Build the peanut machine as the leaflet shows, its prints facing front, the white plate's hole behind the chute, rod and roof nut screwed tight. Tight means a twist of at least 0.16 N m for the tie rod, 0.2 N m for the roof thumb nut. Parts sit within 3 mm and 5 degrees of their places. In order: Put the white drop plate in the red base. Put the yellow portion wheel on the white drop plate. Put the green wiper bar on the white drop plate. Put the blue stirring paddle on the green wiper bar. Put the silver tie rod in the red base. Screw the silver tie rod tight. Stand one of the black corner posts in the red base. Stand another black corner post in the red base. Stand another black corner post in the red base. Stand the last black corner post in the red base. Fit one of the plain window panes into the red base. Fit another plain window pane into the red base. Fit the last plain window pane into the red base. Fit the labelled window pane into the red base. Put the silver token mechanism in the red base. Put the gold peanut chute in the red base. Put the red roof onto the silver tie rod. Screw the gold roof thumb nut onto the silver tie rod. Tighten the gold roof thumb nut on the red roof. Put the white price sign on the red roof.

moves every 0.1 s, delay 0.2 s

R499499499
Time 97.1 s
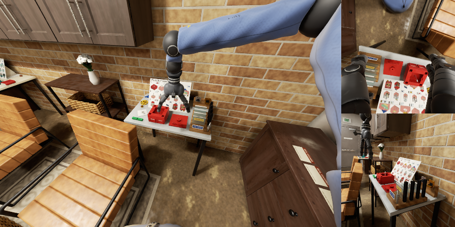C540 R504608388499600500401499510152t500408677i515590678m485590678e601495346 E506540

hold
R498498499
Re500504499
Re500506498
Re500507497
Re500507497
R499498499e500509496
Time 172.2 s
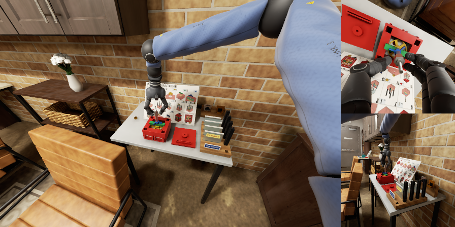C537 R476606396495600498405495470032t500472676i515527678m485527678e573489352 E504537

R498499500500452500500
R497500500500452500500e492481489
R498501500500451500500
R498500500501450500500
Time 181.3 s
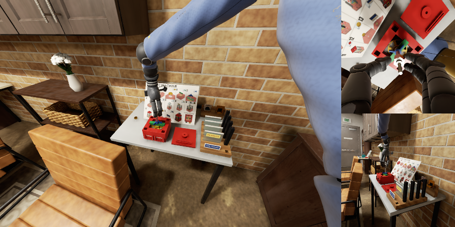C537 R475606395502600497556496417033t500471677i515527678m485527677e553469340 E504537

R500501498500448500500e486480481
R500500499501448500500
R500500499501447500500
R501501500500447500500e489482481
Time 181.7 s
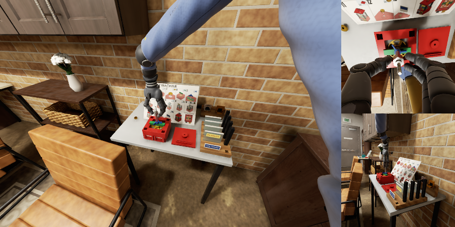C537 R476606394504600500600496493033t500471677i515527678m485527677e545460332 E504537

R501501500500448500500
R501500501500448501500
R501500501500460501500e494488487
R501500501500482500500
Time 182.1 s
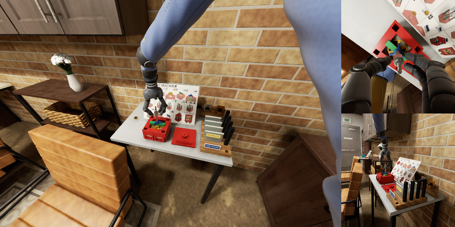C537 R476606394503600503580496560033t500471677i515527678m485527677e537454325 E504537

R499501501500496500500
hold
hold
Rt500509500i500492500m500493501e510501502
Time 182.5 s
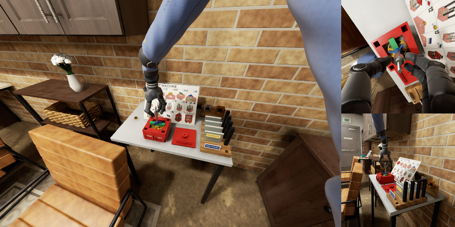C537 R477606394502600504569496572033t500471677i515527678m485527677e535453323 E504537

Rt500513500i500488500m500489501e513502505
Rt500508500i500489500m500489500
Rt500504498i500498499m500498499
Rt500510494i500493496m500497497
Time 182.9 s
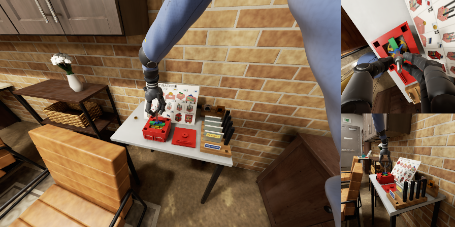C537 R476606394502600504569496572018t500478678i515521679m485518678e537453324 E504537

R499502501500503500500t500517491i500488494m500493495
R498501501500522500500t500517492i500487494m500492496
R498500502499542500500t500518493i500485495m500492498
R498500503499551500500i500484495m500495499
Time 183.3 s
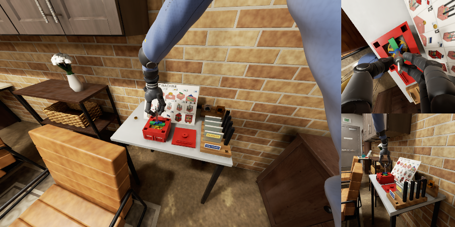C537 R476606394502600503579496561014t500481675i515521677m485513674e539455326 E504537

R498500503500553500500
R498500503500553499500e522514515
R499500504499553499500
R499500504499553500500
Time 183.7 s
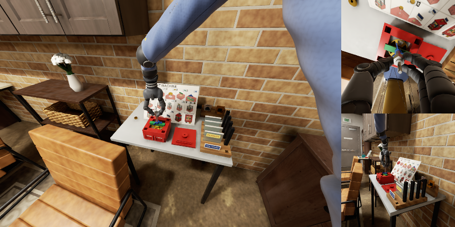C537 R475606394503600500599497487013t500480676i515520678m485512675e546461333 E504537

R500500504500553500500e526517515
R500500504500553499500e524516513
R500500503500553499500e526518514
R501500503499552500500
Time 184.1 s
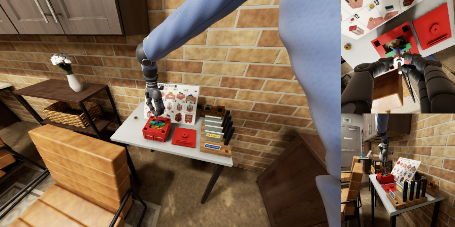C537 R475606395501600497559497419013t500481676i515521678m485512675e555469341 E504537

R502500503499550500500e528518512
R502500502500550499500
R502500502500550499500
R502500501500550500500e527518509
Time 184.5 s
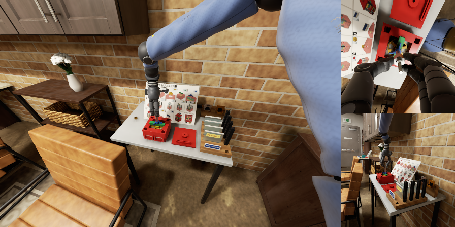C537 R475606396498600496476496403013t500481676i515521678m485512675e564478347 E504537

R502500500499549500500
R502500500499548499500t500516493m500494497
R502500500500548499500e521515506
R501500499500547499500
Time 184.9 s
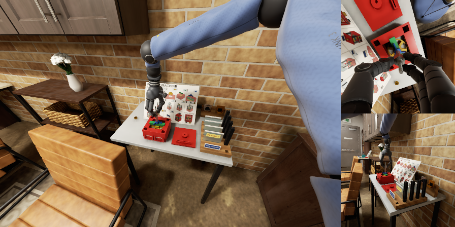C537 R476606396496600497422495438013t500482676i515521678m485512675e571487351 E504537

R501500499500547500500i500482494e519514505
R501500499500548500500
R500500498500548500500e515513504
R499500498499548500500
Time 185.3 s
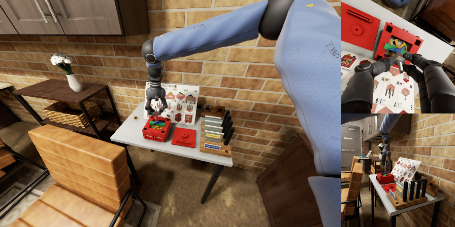C537 R477607396494600500400494506013t500482676i515522678m485512675e577494354 E504537

R499500498499547499500
R499500498500547499500e508510503
R498500499500548499500
R498500499500548500500e506510503
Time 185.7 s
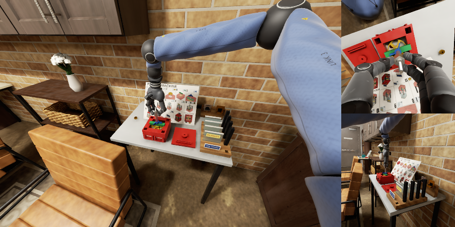C537 R477606395496600504436495577013t500481676i515521678m485512675e578499356 E504537

R498500500500535500500
R498500500500515500500
hold
hold
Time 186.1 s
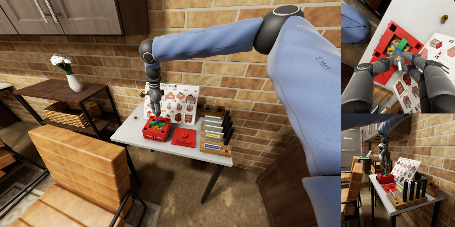C537 R477606394497600505473495596013t500481676i515521678m485512675e578503358 E504537

Rt500511496i500488496m500496499e505493496
Rt500503499i500496499m500499500
Rt500499500i500501500m500501500e505493496
Rt500498500i500502500m500502500
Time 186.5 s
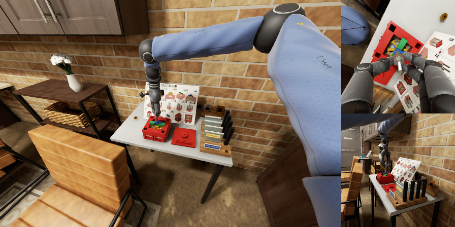C537 R477606395498600505473495596014t500480676i515521678m485512675e578501357 E504537

Rt500497500i500503500m500504500
R499500501500497500500t500496500i500504500m500506501
R499500501500480500500t500494500i500505500m500511502
R500501501500461500500i500503500m500510502e509492495
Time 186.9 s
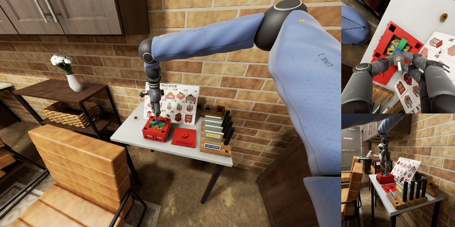C537 R477606395497600505471495595021t500476676i515524678m485516675e577499357 E504537

R500501502500453500500
R499500502500453500500m500504501e506488493
R499500502500453500500m500502501
R498500502500452500500e503486493
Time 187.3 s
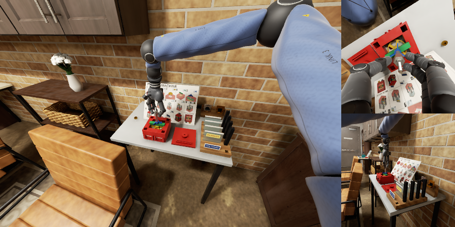C537 R477606395495600503419495558032t500472676i515527678m485525677e577495355 E504537

R498501502500452500500
R498500501500453500500e500485492
R498500501500453500500
R498500501500452500500e496483491
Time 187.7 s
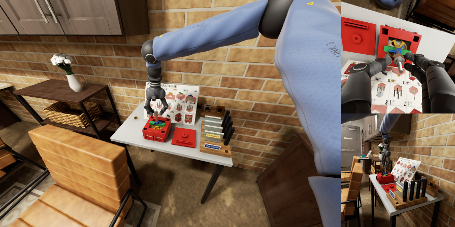C537 R477606396495600499402495480033t500472676i515527678m485527678e574489352 E504537

R497500501500452501500
R497500500501452501500e493482490
R498500500501451500500
R498500500500450500500
